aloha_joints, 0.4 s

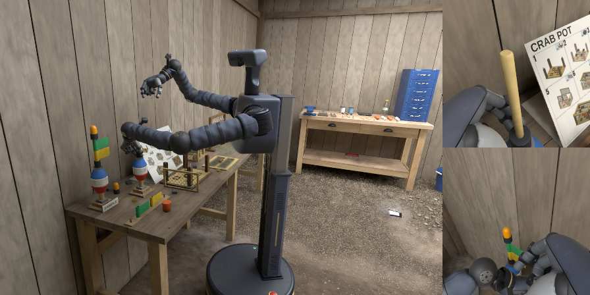R joints 98 40 -59 106 -101 78 -94, 540 -57 1295, 5 64 -76, 100 -8 0, 33, tips 15 14 124, 15 79 125, 7 44 74, -10 40 66, -21 39 60. L joints 76 9 -74 56 100 -57 0, 621 -92 992, -36 -34 -87, -70 72 0, 31, tips 15 -23 124, 23 -69 125, 6 -70 125, -10 -41 57, -22 -41 52. Torso joints 719. Base. Camera 376 1264 1428, -14 -95 -29, -99 14 2
[1.320, 0.165, -1.283, 0.974, 1.750, -0.995, -0.001, 0.33, 0.015, -0.023, 0.124, 0.023, -0.069, 0.125, 0.006, -0.070, 0.125, -0.010, -0.041, 0.057, -0.022, -0.041, 0.052, 1.704, 0.702, -1.029, 1.853, -1.765, 1.363, -1.641, 0.34, 0.015, 0.014, 0.124, 0.015, 0.079, 0.125, 0.007, 0.044, 0.074, -0.010, 0.040, 0.066, -0.021, 0.039, 0.060, 0.719, 0.000, 0.000, 0.000]

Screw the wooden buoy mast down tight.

[1.343, 0.298, -1.422, 1.354, 1.226, -0.811, 0.924, 0.39, 0.015, -0.020, 0.124, 0.023, -0.072, 0.125, 0.006, -0.073, 0.125, -0.010, -0.039, 0.064, -0.021, -0.039, 0.058, 1.703, 0.703, -1.028, 1.852, -1.765, 1.363, -1.642, 0.34, 0.014, 0.014, 0.124, 0.015, 0.079, 0.125, 0.007, 0.044, 0.074, -0.010, 0.040, 0.066, -0.021, 0.039, 0.060, 0.719, 0.000, 0.000, 0.000]
